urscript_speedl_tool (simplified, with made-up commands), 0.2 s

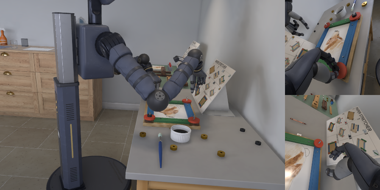R 297 348 1213, 0 100 0, 48 0 88, 34, tips 15 22 125, 23 71 126, 6 72 125, -10 40 66, -22 39 59. L 77 428 1363, 0 100 0, -66 0 75, 15, tips 15 -29 125, 24 -61 126, 7 -58 125, -10 -43 56, -22 -42 51. Base. Camera 501, 1 31 95, 100 -4 0

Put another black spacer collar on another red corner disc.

right: speedl(in_tool([0.000, 0.000, 0.000, 0.00, 0.00, 0.00]), a=5)
right: rq_move(165)
right: set_thumb([0.000, 0.000, 0.000])
right: set_index([0.000, 0.000, 0.000])
right: set_middle([0.000, 0.000, 0.000])
right: set_ring([0.000, 0.000, 0.000])
right: set_little([0.000, 0.000, 0.000])
left: speedl(in_tool([0.000, 0.000, 0.007, 0.00, 0.00, 0.00]), a=5)
left: rq_move(254)
left: set_thumb([-0.004, 0.013, 0.006])
left: set_index([-0.001, -0.004, 0.006])
left: set_middle([0.002, -0.009, 0.005])
left: set_ring([0.000, 0.000, 0.000])
left: set_little([0.000, 0.000, 0.000])
set_base([0.000, 0.000, 0.00])
